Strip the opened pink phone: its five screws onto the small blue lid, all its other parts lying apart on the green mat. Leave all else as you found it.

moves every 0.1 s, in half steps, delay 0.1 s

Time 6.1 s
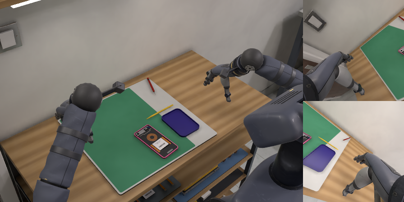C541 R567711513500600500441500581096t515488623i521606624m504606625r487607622l472604602e655693480 L452686439500600500559500419096t515512623i521394624m504394625r487393622l472396602e446679352

hold
B503500506
B509500520
L497502500 B518501538
R493502502 L493504499 B525501553
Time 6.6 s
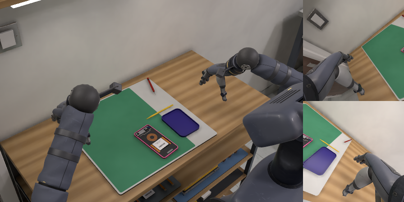C541 R561711514500600500438500578096t515488623i521606624m504606625r487607622l472604602e652693483 L449686435500600500562500421096t515512623i521394624m504394625r487393622l472396602e446679350

R492502501 B528501559
R496500499 B527501558
B523501550
B517501536
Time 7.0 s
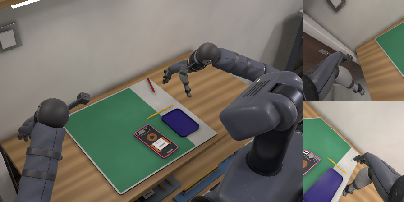C541 R525711517500600500425500567096t515488623i521606624m504606625r487607622l472604602e623693501 L429687420500600500574500433096t515512623i521394624m504394625r487393622l472396602e442679336

B508500517
R504498501 L504498501
R507498501 L506496502
L504496501
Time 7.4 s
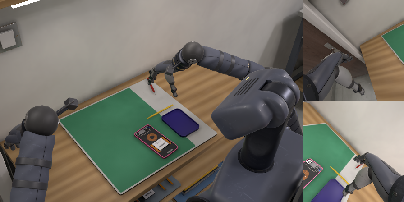C541 R516711516501600500422500563096t515488623i521606624m504606625r487607622l472604602e610693507 L425687415500600500578500437096t515512623i521394624m504394625r487393622l472396602e441679329

hold
hold
hold
hold
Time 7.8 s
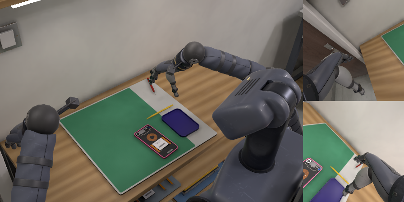C541 R517711516500600500422500563096t515488623i521606624m504606625r487607622l472604602e611693507 L425686415500600500577500437096t515512623i521394624m504394625r487393622l472396602e441679330

hold
R500500500
hold
Ri499500500m500496500
